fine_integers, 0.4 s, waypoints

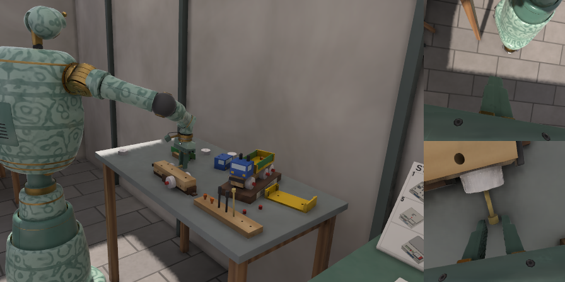R 385 -483 30, -6 3 -100, 44 90 0, 24. L 396 326 222, -16 -30 -94, -87 50 -1, 0. Base. Camera -974 -1259 658, 86 40 -31, 43 -90 4
38494,-48335,3034,-7031,-29973,-267,2374,39570,32638,22245,14212,-24516,2626,0,0,0,0

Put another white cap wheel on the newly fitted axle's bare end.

39272,-48663,3050,-7255,-30579,-44,0,39597,32662,22232,14211,-24516,2627,0,4,13,1
